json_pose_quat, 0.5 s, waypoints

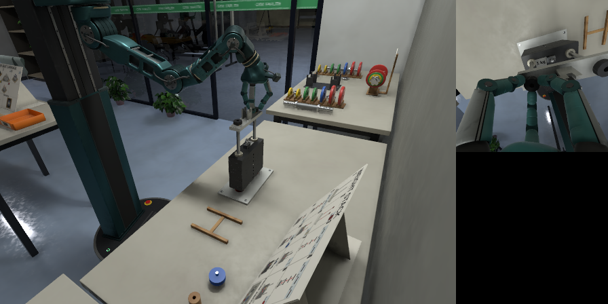R 671 15 302, 0 -1 -100, -85 -52 1, 26, tips 0 -23 151, 17 10 153, -18 10 153. Base. Camera 858 -841 636, -28 81 -51, 95 30 -4
{"arm": {"position": [0.671, 0.015, 0.302], "rotation": [0.005, 0.873, -0.487, 0.002], "gripper": 0.026, "thumb": [0.000, -0.023, 0.151], "index": [0.017, 0.010, 0.153], "middle": [-0.018, 0.010, 0.153]}, "base": [0.000, 0.000, 0.000]}

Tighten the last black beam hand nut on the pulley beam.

{"arm": {"position": [0.672, 0.014, 0.301], "rotation": [0.000, 0.869, -0.495, 0.000], "gripper": 0.025, "thumb": [0.000, -0.022, 0.151], "index": [0.017, 0.011, 0.150], "middle": [-0.018, 0.010, 0.152]}}
